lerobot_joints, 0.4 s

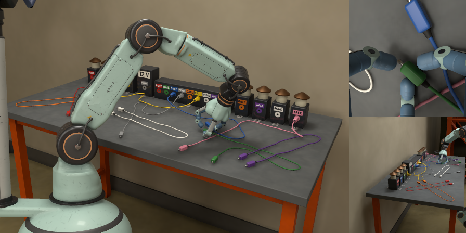R joints 74 27 91 36 80 39, 248 -410 6, 28 38 -88, -54 -70 -47, 28, tips 0 -23 132, 19 9 132, -19 11 132. Torso joints 17. Base. Camera -1051 -278 582, 93 -1 -37, -1 -100 2
{"j1.pos": 73.6, "j2.pos": 26.8, "j3.pos": 90.9, "j4.pos": 35.8, "j5.pos": 80.4, "j6.pos": 39.0, "grip.pos": 19, "thumb_x.pos": 0.0, "thumb_y.pos": -22.8, "thumb_z.pos": 132.3, "index_x.pos": 19.3, "index_y.pos": 9.0, "index_z.pos": 132.0, "middle_x.pos": -18.7, "middle_y.pos": 10.6, "middle_z.pos": 131.7, "t1.pos": 17.0, "forward.pos": 0.0, "left.pos": 0.0, "turn_left.pos": 0.0}

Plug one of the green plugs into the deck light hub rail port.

{"j1.pos": 76.0, "j2.pos": 29.9, "j3.pos": 87.0, "j4.pos": 34.8, "j5.pos": 82.4, "j6.pos": 37.9, "grip.pos": 14, "thumb_x.pos": 0.0, "thumb_y.pos": -17.8, "thumb_z.pos": 132.3, "index_x.pos": 15.0, "index_y.pos": 8.7, "index_z.pos": 132.7, "middle_x.pos": -15.6, "middle_y.pos": 9.5, "middle_z.pos": 132.6, "t1.pos": 16.9, "forward.pos": 0.0, "left.pos": -0.1, "turn_left.pos": 0.0}
